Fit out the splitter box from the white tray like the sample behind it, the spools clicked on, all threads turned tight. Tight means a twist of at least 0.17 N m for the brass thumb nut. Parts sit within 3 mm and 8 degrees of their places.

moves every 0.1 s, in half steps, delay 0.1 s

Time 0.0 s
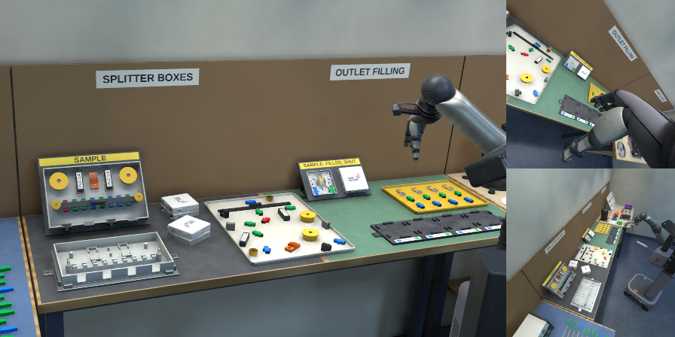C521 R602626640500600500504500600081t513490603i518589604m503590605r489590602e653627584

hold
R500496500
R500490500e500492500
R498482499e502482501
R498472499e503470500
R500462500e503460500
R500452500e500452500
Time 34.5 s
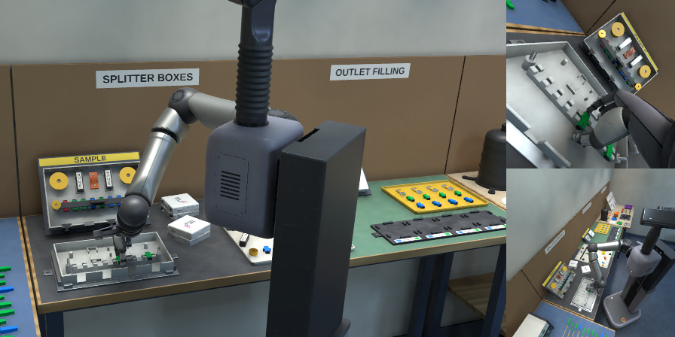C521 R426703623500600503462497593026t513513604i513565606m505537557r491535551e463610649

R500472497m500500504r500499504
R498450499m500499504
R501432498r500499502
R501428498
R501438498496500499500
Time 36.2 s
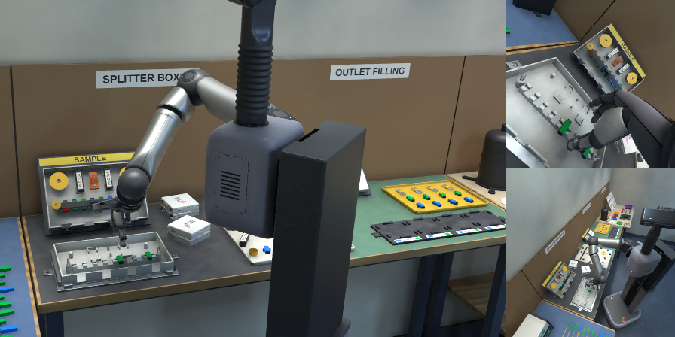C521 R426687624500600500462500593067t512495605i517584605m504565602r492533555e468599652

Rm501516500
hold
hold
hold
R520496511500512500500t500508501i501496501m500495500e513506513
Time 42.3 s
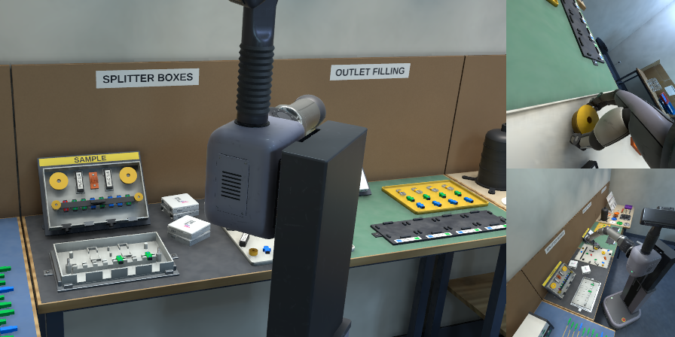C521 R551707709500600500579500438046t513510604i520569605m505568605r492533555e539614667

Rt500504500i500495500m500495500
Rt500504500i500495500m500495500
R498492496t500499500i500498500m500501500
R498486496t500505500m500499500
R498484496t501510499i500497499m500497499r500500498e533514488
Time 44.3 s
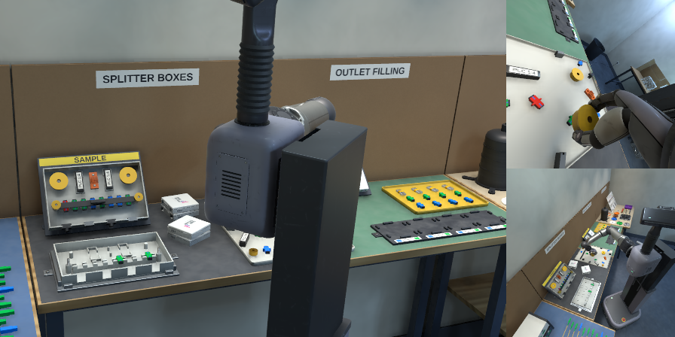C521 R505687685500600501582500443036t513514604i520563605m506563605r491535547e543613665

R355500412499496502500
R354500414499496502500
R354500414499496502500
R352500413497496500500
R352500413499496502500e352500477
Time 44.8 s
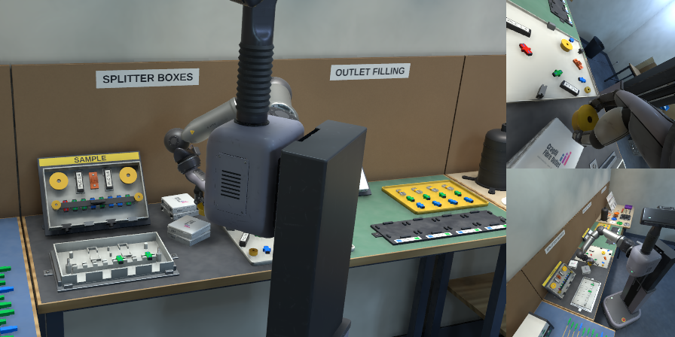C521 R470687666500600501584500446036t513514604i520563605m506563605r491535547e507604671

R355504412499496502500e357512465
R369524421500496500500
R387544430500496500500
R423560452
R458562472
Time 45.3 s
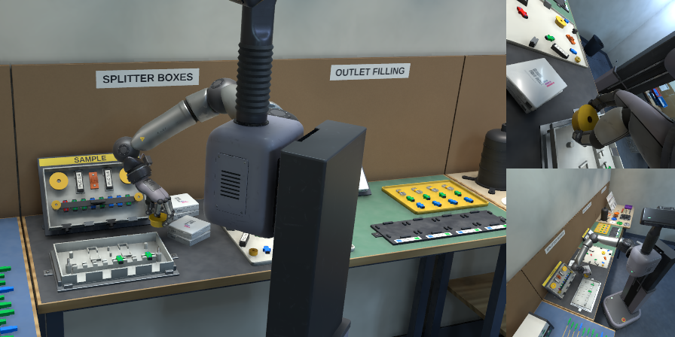C521 R442692650501600500586499449036t512514604i520563605m506563605r491535547e479609662

R486546489
R497526498
R501512498
R501504498
hold
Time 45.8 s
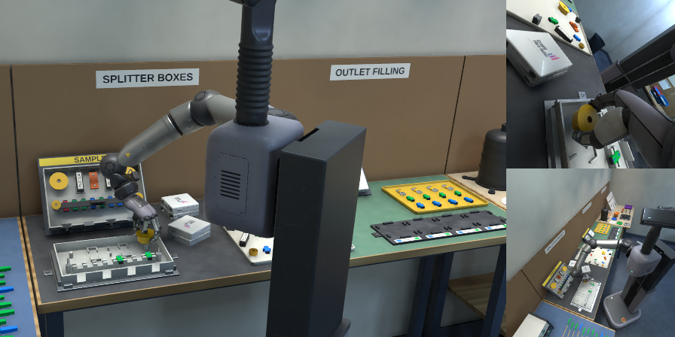C521 R439700648500600500586500449036t513514604i520563605m506563605r491535547e476613660

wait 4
R502498497
Rt502513498r500501500
hold
hold
R498504499494500498500
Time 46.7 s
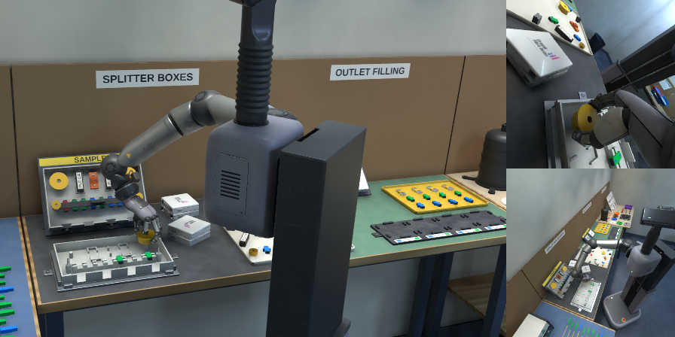C521 R439700648500600500586500449036t513514604i520563605m506563605r491536547e476613660

R498508499491500495500
R501510498491500495500
R501506498
R500504500
R498500499
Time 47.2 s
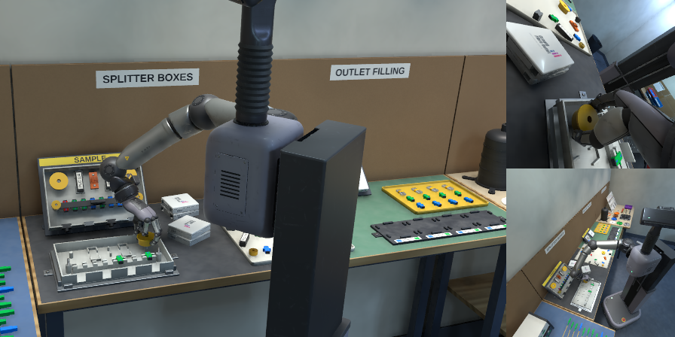C521 R439702648503600495586495449036t513514604i520563605m506563605r491536547e475616659

R497500498
R497500495
R499500494
R502498494
R504498498
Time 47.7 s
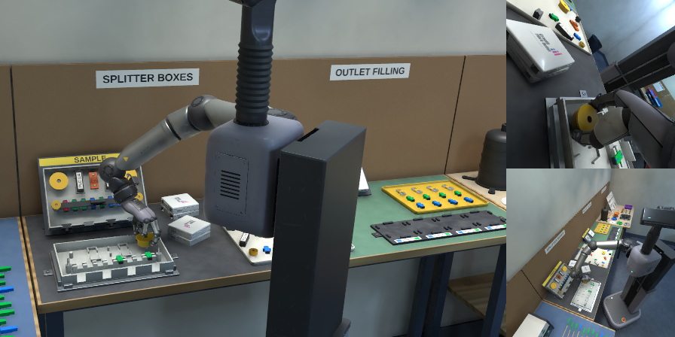C521 R439702648503600495586495449036t513514604i520563605m506563605r491536547e475616659

R504498501
R502498501
R499500502t500513498m500494499
R497500498
hold
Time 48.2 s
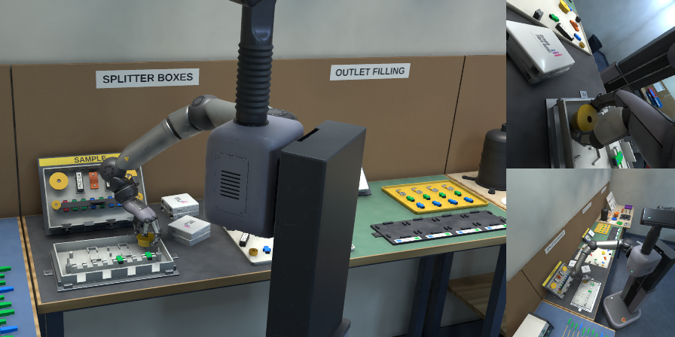C521 R439702648503600495586495449036t513514604i520563605m506563605r491536547e475616659

R499500494
R502500494
R502500497
R501502498
hold
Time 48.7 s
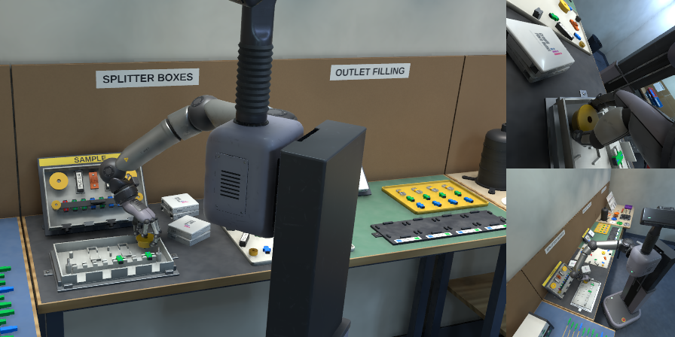C521 R439702648503600495586495449036t513514604i520563605m506563605r491536547e475616659

hold
hold
R501498498
hold
hold
R501508498
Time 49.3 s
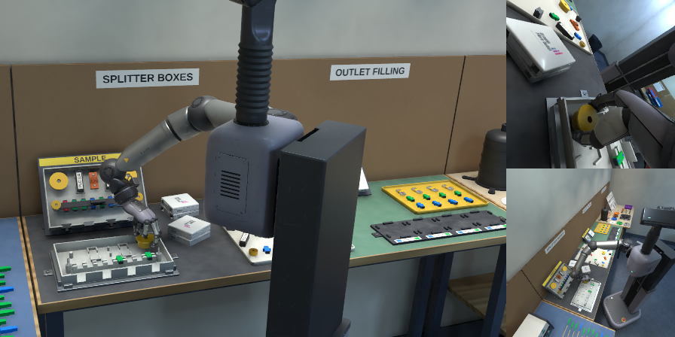C521 R439703648503600495586495449036t513514604i520563605m506563605r491536547e475617659

R501514498t501510499i500494500m500495499
R500516497t500503500i500498500m500498500
R500510497t500499500i500501500m500501500
Rt500498500i500502500m500502500
Rt500497500i500503500m500504500
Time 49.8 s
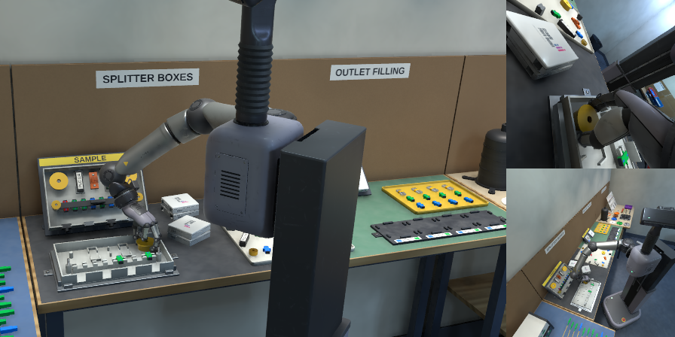C521 R439705648503600495586495449039t512512605i520564606m506564606r491536547e474618658

Rt500496500i500504500m500504500
Rt500492500i500508500m500508500r500499504
Rt501491500r500498505
R500496500t501491500r500498506
R500488500t501491499r500499504
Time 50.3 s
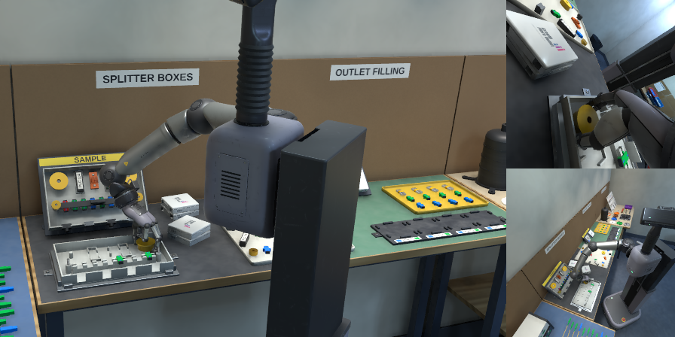C521 R439705648503600495586495450051t512508605i520571606m506573606r492534552e474618658

R500478500i500502499r500500503
R499468502t502492499i500502499r500500502
R500466500t502500500i500497500m500496500
R500474500500500500500t501511500i500488500m500488499
Rt501512500i500487500m500488499
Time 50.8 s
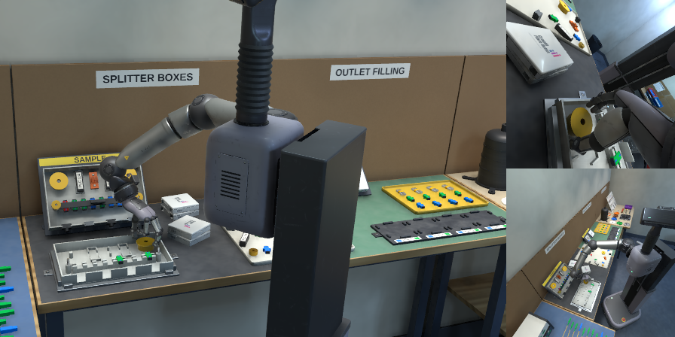C521 R439700648502600496586496450050t512506604i520569605m506569606r492534555e476615659

Rt500512500i500493500m500495500
Rt500505500m500498500
Rt500503500i500498500m500497500
hold
R500500497t500502500m500499500
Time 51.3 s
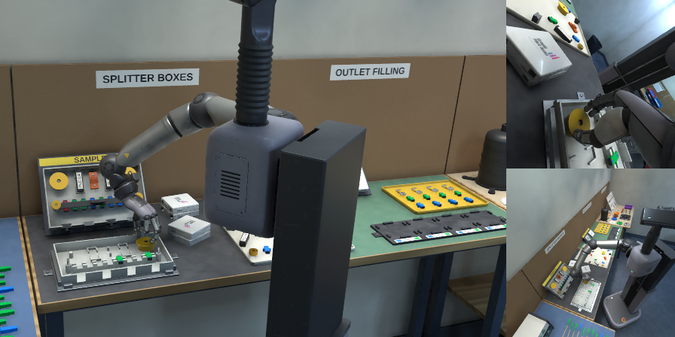C521 R439699648503600495586496450031t513516604i520560605m506560605r492534555e476614659

R500504497t500507499i499496499m499497499r500500499
R500508497t500501500i500499500m500499500r500500501
R501512498t500505499i500497499m500497499r500500499
R501514498t500499501i500502501m500501501r500500501
R502520497
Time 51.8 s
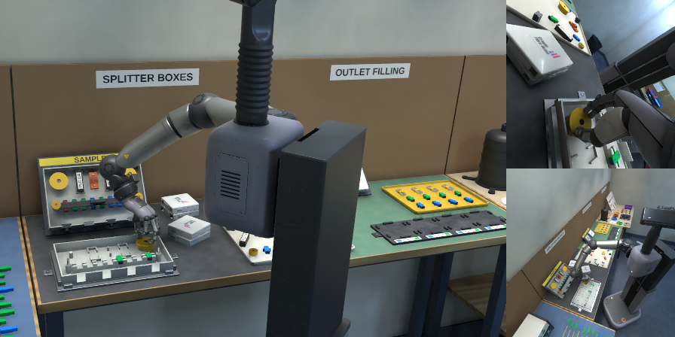C521 R439700648502600496586496449024t513521604i520557605m505558605r492534555e475615659

R502524497t500498501
R502528497m500501500
R502530497t500497501i500503500
R502530497i500504500
Rt499496501
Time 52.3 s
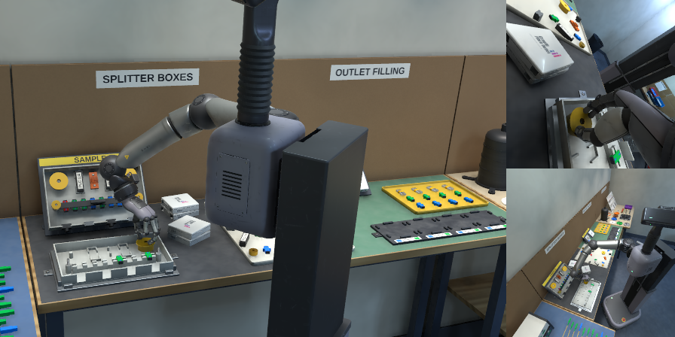C521 R438701648501600497586498450024t513522604i520558605m505559605r492534556e475615659

Ri500503501
R504522498t499495501
R504512498t498489502i501509501m500506501
R504502498t498478501i500520500m500515500
R504492498t498475500i500522499m500513500
R500490500t498474499i500511499
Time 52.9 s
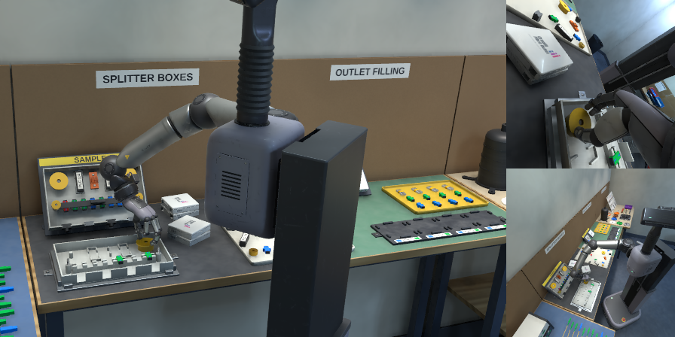C521 R439700648502600496586497450051t512509605i520575605m505571605r492534556e476615659

R498490499t500490499i500499500m500502500
Rt502500500i500495501
R501494498t503502500
Rt502503500i500498500
Rt501503500
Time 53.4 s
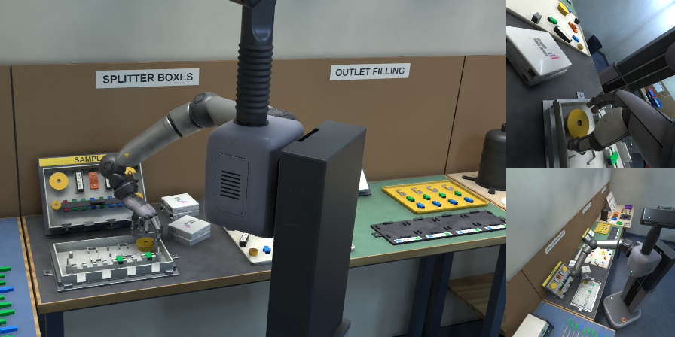C521 R439699648502600495586496450058t513503604i520573605m505573605r492534556e476614659

R500504497t500503500
R500510497
R500522497
R501530498t500504500i500495500m500496500
R501528498t500505500m500495500
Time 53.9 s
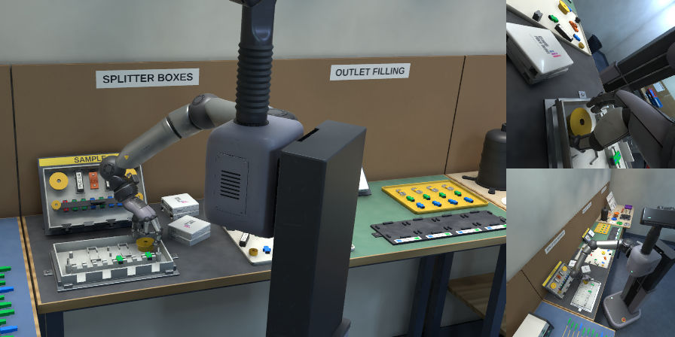C521 R439702648503600495586495450053t513506604i520572605m505572605r492534556e475616659

R501520498t500505500i500495500m500495500
Rt500505500i500495500m500495500
Rt501499500i500495500m500495500
Ri500495500m500495500
Rt501498500i500495500m500495500
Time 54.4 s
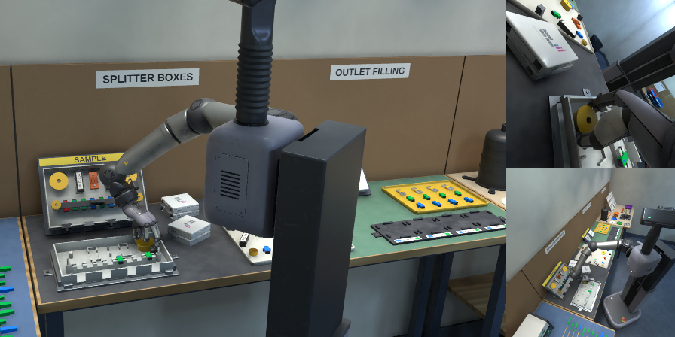C521 R439705648502600496586496450040t512511604i520564605m505564605r492534556e474618658

Ri500495500m500495500
R498500499i500501500m500497500
R498498499t501506500i500498500m500498499r500500499
R498496499t502511499i499496499m500496498r500500497
Rt502514498i499493499m500494498
R498494499t501510499i499494499
Rt501510499r500500498
Rt501511499i499493499m500493498r500500498
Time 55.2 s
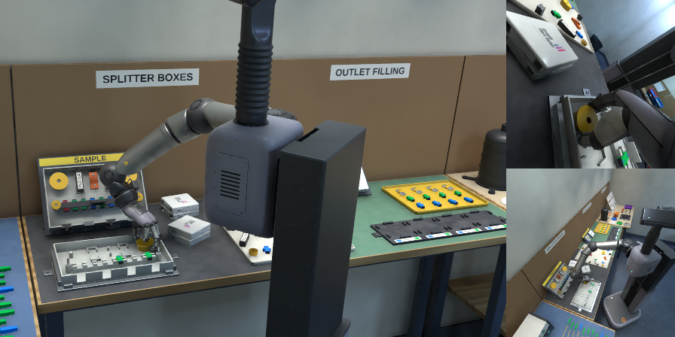C521 R439705648503600495586495450037t512513604i520563605m505562605r492534553e474618658

Rr500500498
Rr500500498
hold
Rr500500498
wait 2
R501500498t500510499i500493499r500501498
R501502498t500508499i500495499m500495499r500501499
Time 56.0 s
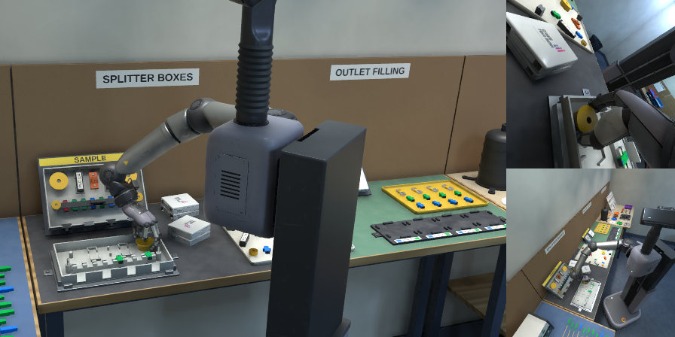C521 R439705648503600495586495450036t512513604i520563605m505562605r492534549e474618658

R501504498t500503500i500498500m500498500r500500501
Rt500499500i499501500m500501500r500499501
Rt500498500i499502500m500502500
Rt500497500i500503500m500503500
Rt500496500i500504500m500504500
Rt501492500i500508500m500509500r500500503
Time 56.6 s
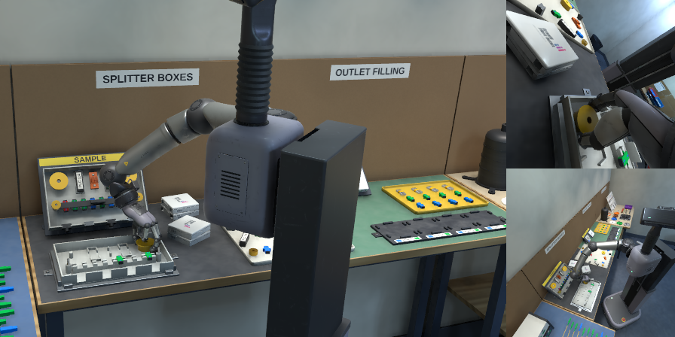C521 R439705648502600495586496450041t511511604i520565605m505565605r492534549e474618658

Rt501491500i500507500m500507500r500500505
R498500499t502491500
Rt502491500r500500504
Rt502491499i501503500
R499488502
